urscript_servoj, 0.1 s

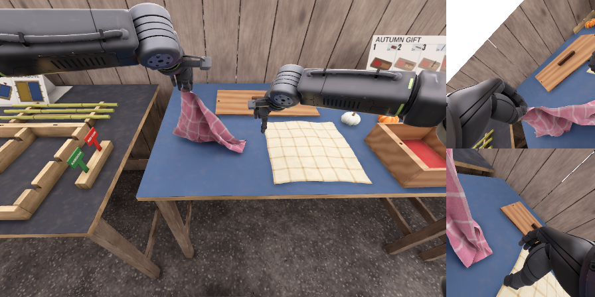R joints 107 36 -111 95 70 -57 62, 610 -121 112, 1 0 -100, 99 12 1, 60, tips 13 3 105, 18 76 105, 3 76 105, -11 76 102, -23 77 91. L joints 122 34 -107 103 69 -67 74, 590 93 243, 20 0 -98, -98 2 -20, 0, tips 13 -40 101, 17 -47 105, 3 -44 105, -10 -42 102, -23 -43 92. Torso joints 611. Base. Head 0 46. Camera 135 0 482, 69 0 -72, 0 -100 0
servoj([1.8725, 0.6204, -1.9302, 1.6647, 1.2178, -0.9950, 1.0896]) # right
rq_move(64) # right
set_thumb([0.013, 0.003, 0.105]) # right
set_index([0.018, 0.076, 0.105]) # right
set_middle([0.003, 0.076, 0.105]) # right
set_ring([-0.011, 0.076, 0.102]) # right
set_little([-0.023, 0.077, 0.091]) # right
servoj([2.1219, 0.5944, -1.8701, 1.7963, 1.1997, -1.1710, 1.2959]) # left
rq_move(255) # left
set_thumb([0.013, -0.040, 0.101]) # left
set_index([0.017, -0.047, 0.105]) # left
set_middle([0.003, -0.044, 0.105]) # left
set_ring([-0.010, -0.042, 0.102]) # left
set_little([-0.023, -0.043, 0.092]) # left
set_torso([0.611])
set_base([0.000, 0.000, 0.0000])
set_head([0.0003, 0.7999])

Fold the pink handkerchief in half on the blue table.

set_ring([-0.011, 0.077, 0.102]) # right
servoj([2.1620, 0.5719, -1.8277, 1.7519, 1.2529, -1.2071, 1.2490]) # left
set_thumb([0.014, -0.048, 0.098]) # left
set_index([0.017, -0.038, 0.101]) # left
set_middle([0.004, -0.042, 0.103]) # left
set_ring([-0.010, -0.042, 0.103]) # left
